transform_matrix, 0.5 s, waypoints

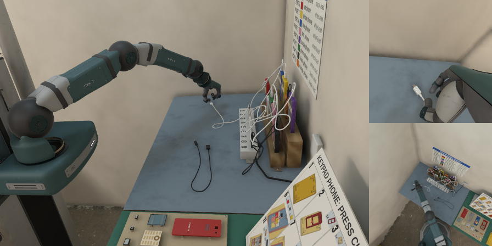R 505 639 31, -11 13 -98, 76 65 0, 6, tips 17 33 107, 18 62 108, 6 44 74. Base. Camera 611 -655 606, -17 87 -46, 99 13 -11
matrix: -0.637 0.762 -0.115 0.505 0.751 0.647 0.131 0.639 0.174 -0.002 -0.985 0.031; gripper: 0.006; thumb: 0.017 0.033 0.107; index: 0.018 0.062 0.108; middle: 0.006 0.044 0.074
base: 0.000 0.000 0.000

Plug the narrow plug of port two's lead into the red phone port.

matrix: -0.643 0.757 -0.115 0.505 0.746 0.653 0.129 0.656 0.173 -0.003 -0.985 -0.002; gripper: 0.014; thumb: 0.017 0.027 0.107; index: 0.017 0.067 0.108; middle: 0.006 0.044 0.073
